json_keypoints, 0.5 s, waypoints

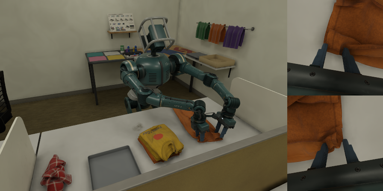R 590 -15 31, 5 16 -99, 98 -19 1, 36. L 620 113 29, -4 -17 -98, -98 21 0, 36. Base. Camera 1126 -671 706, -78 42 -46, 47 88 0
{"right": {"points": [584.4, -34.8, 149.5, 562.6, -10.0, 30.8, 617.2, -20.8, 31.6]}, "left": {"points": [624.4, 133.4, 146.8, 592.6, 118.7, 28.6, 647.4, 107.0, 28.6]}, "base": [0.0, 0.0, 0.000]}

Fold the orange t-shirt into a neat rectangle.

{"right": {"points": [587.1, -33.7, 158.0, 565.7, -9.3, 39.2, 620.3, -20.1, 40.1]}, "left": {"points": [626.8, 131.5, 155.8, 595.3, 116.8, 37.6, 650.1, 105.1, 37.7]}, "base": [0.0, 0.1, 0.000]}
